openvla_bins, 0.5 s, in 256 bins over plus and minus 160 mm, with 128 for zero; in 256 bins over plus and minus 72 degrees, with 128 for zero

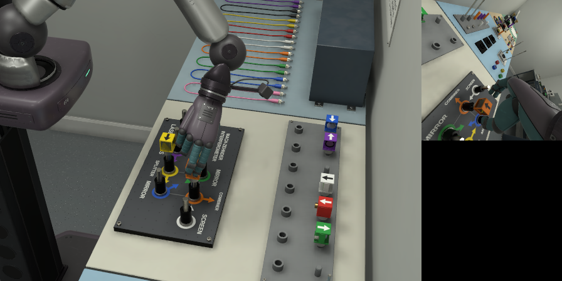R -32 41 1175, -31 69 65, -16 64 -75, 53, tips 15 12 124, 23 81 125, 6 80 125, -10 41 65, -22 40 59. Base. Camera 915, 0 -77 -64

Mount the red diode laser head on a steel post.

169 129 118 128 85 96 143 128 128 128 128 128 128 128 128 128 128 127 128 128 127 129 128 128 128
